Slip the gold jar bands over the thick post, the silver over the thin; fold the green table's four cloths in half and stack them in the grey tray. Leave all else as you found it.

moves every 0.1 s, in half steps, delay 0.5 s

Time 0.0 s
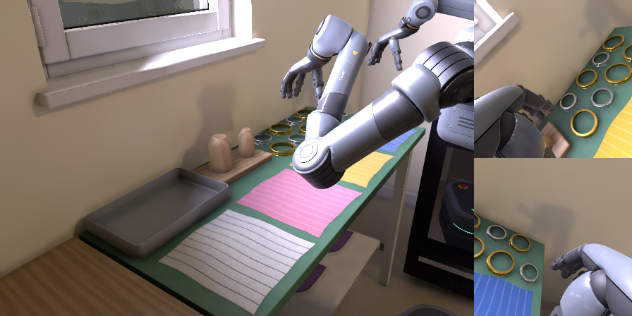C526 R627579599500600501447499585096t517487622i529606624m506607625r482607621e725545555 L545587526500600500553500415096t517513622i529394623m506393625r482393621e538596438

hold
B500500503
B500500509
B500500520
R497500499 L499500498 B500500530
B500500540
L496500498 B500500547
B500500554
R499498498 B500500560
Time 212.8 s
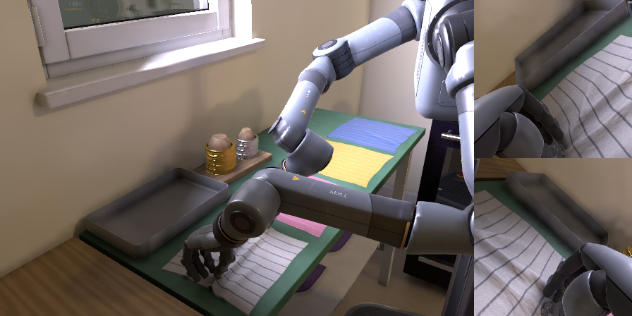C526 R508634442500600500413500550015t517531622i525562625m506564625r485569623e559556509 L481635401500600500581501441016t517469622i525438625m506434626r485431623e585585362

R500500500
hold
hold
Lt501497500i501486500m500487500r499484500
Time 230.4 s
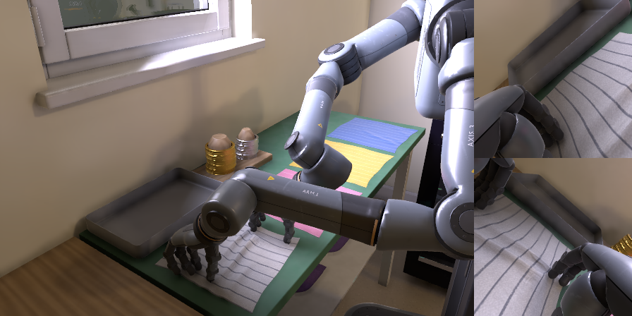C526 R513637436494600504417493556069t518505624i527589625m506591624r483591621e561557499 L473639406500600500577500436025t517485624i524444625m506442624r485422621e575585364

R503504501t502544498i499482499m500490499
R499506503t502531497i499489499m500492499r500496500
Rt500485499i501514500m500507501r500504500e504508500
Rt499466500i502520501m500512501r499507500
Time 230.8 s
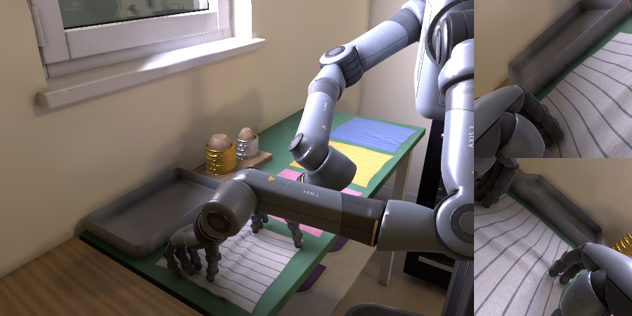C526 R515637434494600504417493556086t518489622i528592625m506593624r483591621e561559499 L473639406500600500577500436025t517485624i524443625m506442624r485422621e575586364

R502500499t499460499
Rt499466496
Rt499476495m500501500
Rt499489497
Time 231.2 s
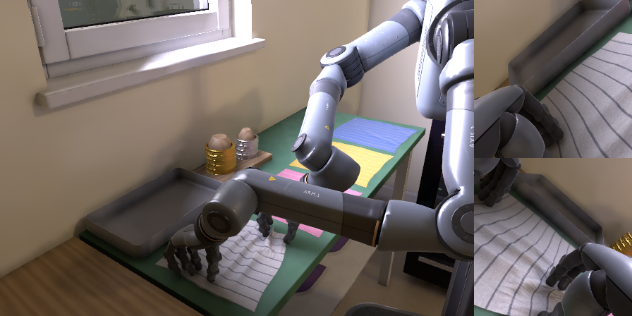C526 R516638433495600504417494556031t518530623i526573624m506581624r484586621e562559498 L473639406500600500577500436026t517485624i524443625m506442624r485422621e575586364

Rt500508502
R498496501t500515504
R497484502499500498500t500515503
R492474507
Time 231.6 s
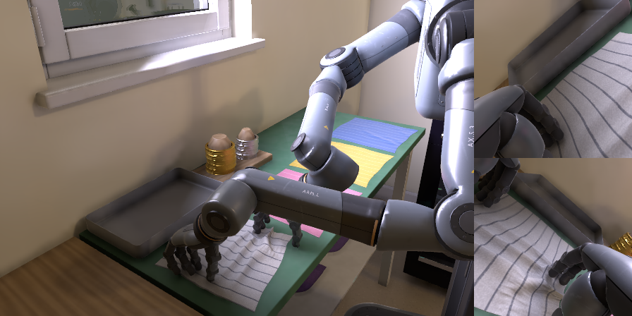C526 R516638433494600504417493556081t517494623i528592625m506593625r483592621e562560498 L473639406500600500577500436025t517485624i524444625m506442624r485422621e575586364

R480478517498500497500
R469488526497500495500
R470494525497500495500
R476498519
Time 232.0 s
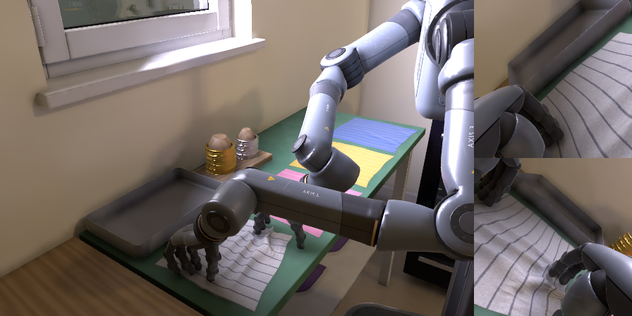C526 R516638433494600504417493556083t517492622i528593625m506593625r483592621e562560498 L473639406500600500577500436025t517485624i524443625m506442624r485422621e575586364

R489500509
hold
hold
Ri500500501m500512500r499509500
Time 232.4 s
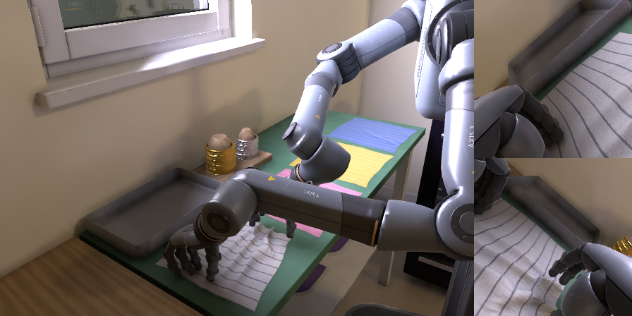C526 R512633437497600502417496556075t517501623i528593625m506593625r483592621e560557502 L473639406500600500577500436025t517485624i524443625m506442624r485422621e575586364

Ri502517496m500517498r498517497
Rm500517497r498517496
Ri502517495m500517496r498517495
Ri502515493m500517494r498516493
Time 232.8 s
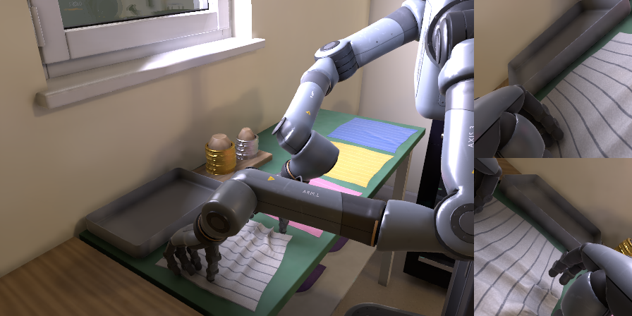C526 R509633439498600502417497556075t517501623i528593625m506593625r483592621e559556504 L473639406500600500577500436025t517485624i524443625m506442624r485422621e575586364

Ri501512493m500517493r498516492
Ri501509494m500516492r498515491
Ri501512492m500512495r499513491
Ri502514490m500508496r499510493
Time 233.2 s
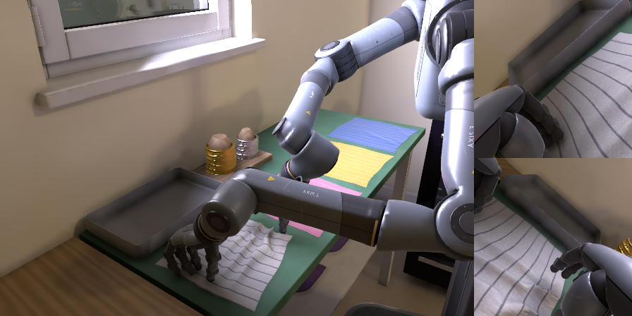C526 R509633439498600502417497556089t517501623i529605623m506608623r482607619e559556504 L473639406500600500577500436025t517485624i524443625m506442624r485422621e575586364

Ri501512490m500506497r499507495
Ri501510491m500506497r500505497
Ri501508492r500504497
R500502500499500498500m500504498r500504497
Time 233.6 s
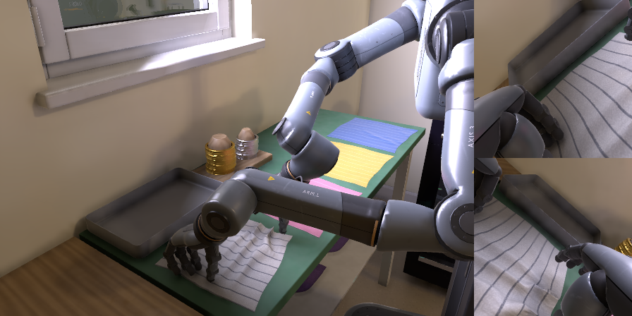C526 R509633439498600502417497556096t517501623i531621615m506629616r480627610e559556504 L473639406500600500577500436025t517485624i524443625m506442624r485422621e575586364

R502512499m500504498
R502520499498500497500m500504498
R503524498m500504498
R502522496m500504497
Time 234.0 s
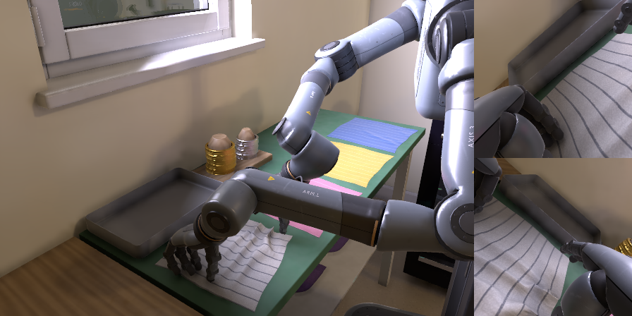C526 R509633439498600502417497556096t516500625i532636604m506639611r479638602e559556504 L473639406500600500577500436025t517485624i524443625m506442624r485422621e575586364

R501514497m500504496
R500506500m500503497
hold
hold
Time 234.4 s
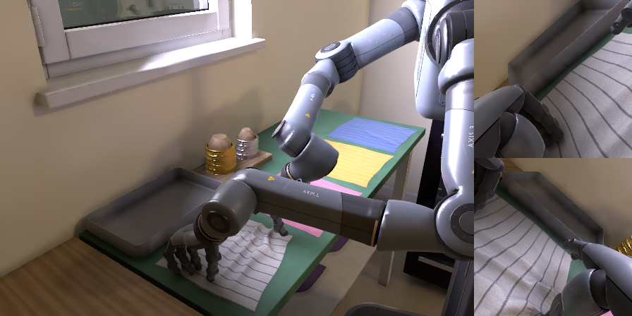C526 R509635439500600501417499556096t517500623i533641599m506645608r478642599e560557504 L473639406500600500577500436025t517485624i524443625m506442624r485422621e575586364

hold
hold
hold
R503504498
